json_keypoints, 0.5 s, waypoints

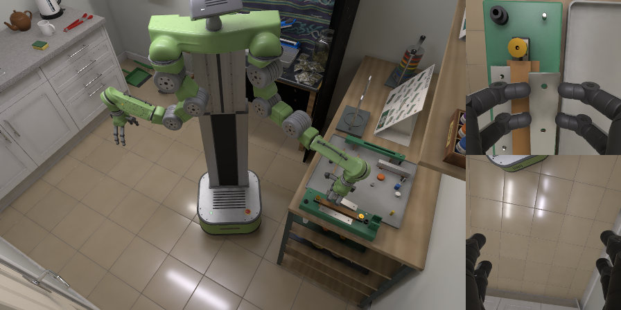R 22 -514 143, 0 0 -100, 95 -31 0, 126, tips 18 -74 147, 18 74 147, -18 74 147, -18 -74 147. L 422 507 94, -8 -14 -99, -86 51 0, 26, tips 19 22 130, 18 -21 130, -18 -20 130, -18 21 130. Base. Camera 1136 76 1341, -62 -2 -79, 2 100 -4
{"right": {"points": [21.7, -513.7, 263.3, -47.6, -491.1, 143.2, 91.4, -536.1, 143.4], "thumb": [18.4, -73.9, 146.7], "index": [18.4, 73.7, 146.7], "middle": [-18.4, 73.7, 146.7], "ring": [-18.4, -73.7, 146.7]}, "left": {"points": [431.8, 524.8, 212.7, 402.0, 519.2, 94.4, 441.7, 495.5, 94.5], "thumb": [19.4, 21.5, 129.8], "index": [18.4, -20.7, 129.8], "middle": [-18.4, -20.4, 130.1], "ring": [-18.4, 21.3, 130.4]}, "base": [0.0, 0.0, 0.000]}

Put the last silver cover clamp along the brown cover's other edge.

{"right": {"ring": [-18.4, -73.6, 146.7]}, "left": {"points": [433.1, 526.4, 206.7, 409.2, 517.2, 88.4, 436.0, 500.9, 88.4], "thumb": [18.8, 9.2, 123.0], "index": [18.4, 0.9, 117.2], "middle": [-18.4, 1.4, 116.6], "ring": [-18.4, -2.4, 116.8]}, "base": [0.1, -0.1, 0.000]}
